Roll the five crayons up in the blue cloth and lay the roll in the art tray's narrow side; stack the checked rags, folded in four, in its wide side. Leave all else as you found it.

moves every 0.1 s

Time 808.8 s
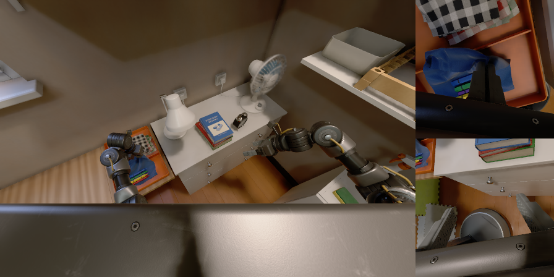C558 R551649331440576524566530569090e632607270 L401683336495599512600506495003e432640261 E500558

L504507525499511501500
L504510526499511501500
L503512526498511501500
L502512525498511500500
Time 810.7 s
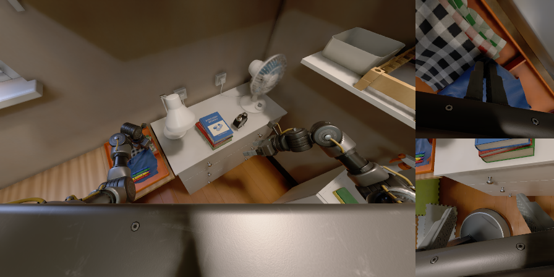C558 R551649331440576524566530569090e632607270 L404694355496600508591507460011e418633277 E500558

hold
L500500500500500500511
hold
hold
hold
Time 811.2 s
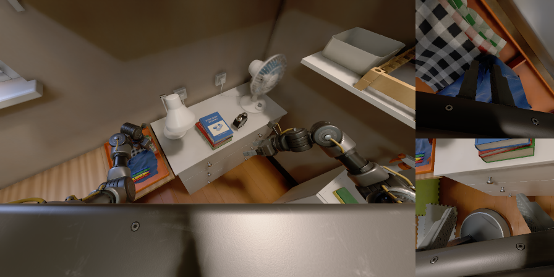C558 R551649331440576524566530569090e632607270 L404694355496600508591507460022e418633277 E500558

L500498500
L499492498500502501500
L499486496500505501500
L499482494501507501500
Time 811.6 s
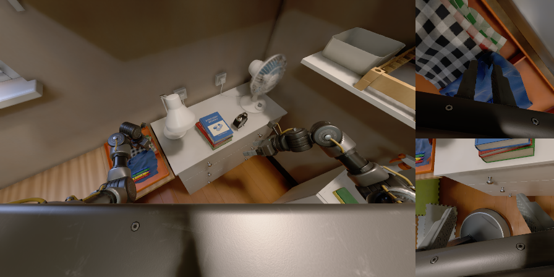C558 R551649331440576523566530569090e633607270 L404692354495600508590508458022e419633276 E500558

L499481491501508501503
L498485486501509503500
L498490481502509504504
L498494474503510504500
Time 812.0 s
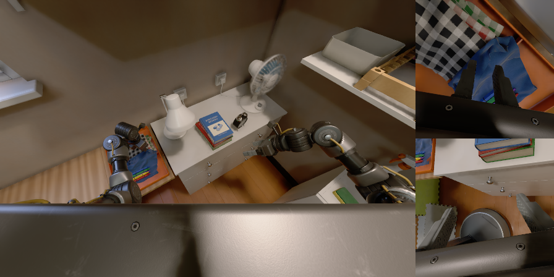C558 R551649331440576523566530569090e632607270 L403685349493599511584512446026e423636272 E500558

L499495468503510504500e517511473
L499496463503510504500e520510471
L500497461503510504500
L501498461503511504503
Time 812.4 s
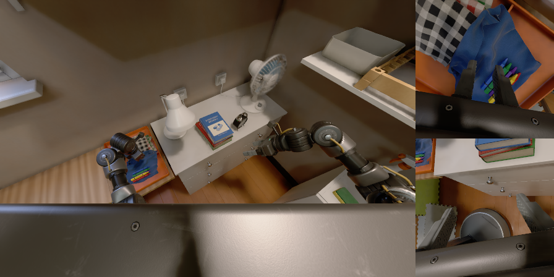C558 R551649331440576524566530569090e632607270 L402683335489598517574519436026e431640260 E500558

L501500461503511504500
L502505460503510505500
L503510459503510505500
L503515459503510506500
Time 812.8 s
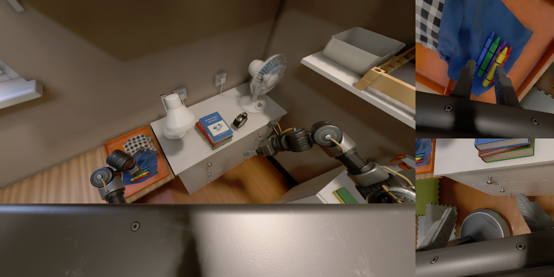C558 R551649331440576523566530569090e632607270 L403685318486596523562527426029e434642241 E500558

L503518461503509505500e417483424
L504520466502509504500e404470438
L505518473502508503500
L503512484501505502500
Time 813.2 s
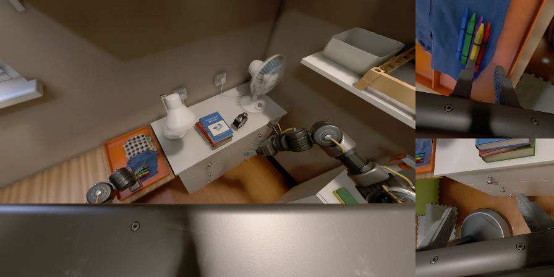C558 R551649331440576524566530569090e633607271 L405692305482594528550534420029e400632217 E500558

L502505493
hold
hold
hold
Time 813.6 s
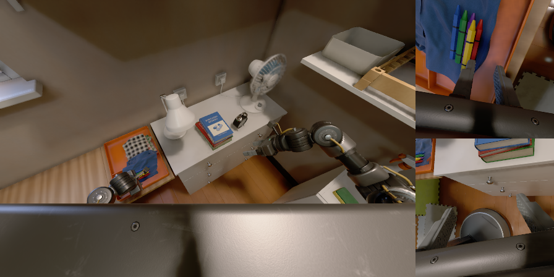C558 R551649331440576523566530569090e632607270 L405693303482594529549534420029e393629215 E500558

hold
hold
L499501501
L499501500
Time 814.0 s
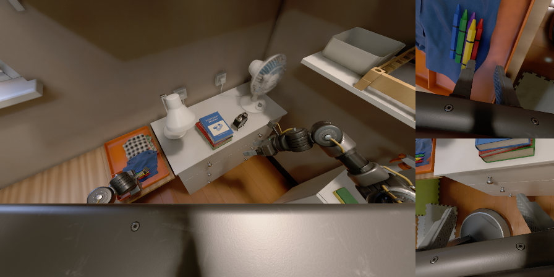C558 R551649331440576524566530569090e633607270 L406693303482594529549534420029e394629216 E500558

L499500500500501500500
hold
hold
hold
